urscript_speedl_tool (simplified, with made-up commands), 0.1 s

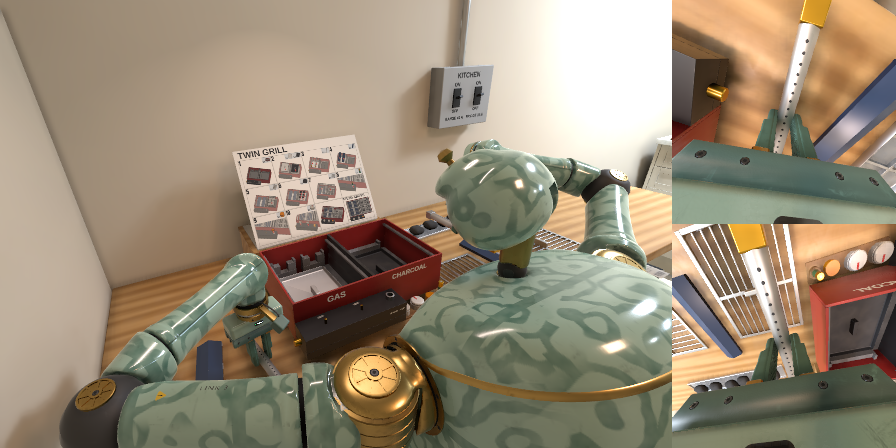R 323 424 844, -9 98 19, -90 0 -45, 19. L -183 562 540, 1 100 1, -79 1 -61, 19. Base. Camera 606, -2 43 90, 100 4 0

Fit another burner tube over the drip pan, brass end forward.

right: speedl(in_tool([0.000, 0.000, 0.000, 0.00, 0.00, 0.00]), a=5)
right: rq_move(255)
left: speedl(in_tool([-0.002, -0.005, -0.176, 0.00, 0.00, 0.00]), a=5)
left: rq_move(255)
set_base([0.000, 0.000, 0.00])
